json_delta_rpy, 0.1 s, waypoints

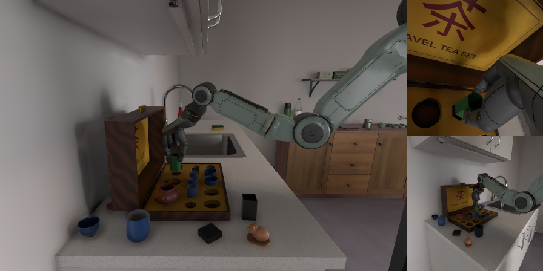R 758 -165 95, -1 1 -100, 87 -49 -2, 18, tips 20 31 148, 21 81 150, 8 54 76, -14 52 68. Base. Camera 628 582 354, 3 -97 -23, -100 -3 0

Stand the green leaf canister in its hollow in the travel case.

{"arm": {"position": {"x": -1.3, "y": -1.0, "z": -3.8}, "rotation": {"roll": 0.0, "pitch": -0.4, "yaw": 0.0}, "grip": 0.03, "thumb": {"thumb_x": 1.1, "thumb_y": 14.1, "thumb_z": -3.1}, "index": {"index_x": 1.7, "index_y": -13.5, "index_z": -3.4}, "middle": {"middle_x": 0.0, "middle_y": 0.1, "middle_z": 0.0}, "ring": {"ring_x": 0.0, "ring_y": 0.1, "ring_z": 0.0}}, "base": {"forward": -0.4, "left": 0.0, "turn_left": 0.0}}
